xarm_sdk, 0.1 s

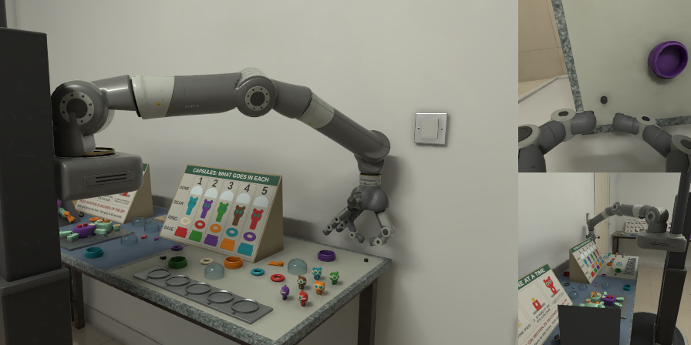R 711 -370 57, 0 0 -100, 9 100 0, 19, tips 0 -22 158, 30 124 157, 0 20 160, -30 122 159. Base. Camera -376 -929 441, 73 67 -15, 67 -74 1
arm.set_servo_cartesian([711.4, -369.5, 57.2, 179.8, 0.0, 174.7])
arm.set_gripper_position(105)
arm.move_thumb(0.0, -22.1, 157.7)
arm.move_index(30.3, 124.4, 157.1)
arm.move_middle(0.0, 20.0, 159.7)
arm.move_ring(-30.3, 122.4, 159.1)
base.move(0.0, 0.0, 0.0)

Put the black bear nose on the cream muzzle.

arm.set_servo_cartesian([711.5, -369.6, 46.0, 179.9, 0.0, 174.7])
arm.set_gripper_position(102)
arm.move_thumb(0.0, -21.4, 156.9)
arm.move_index(30.3, 124.0, 157.6)
arm.move_middle(0.0, 19.8, 159.7)
arm.move_ring(-30.3, 124.8, 156.7)
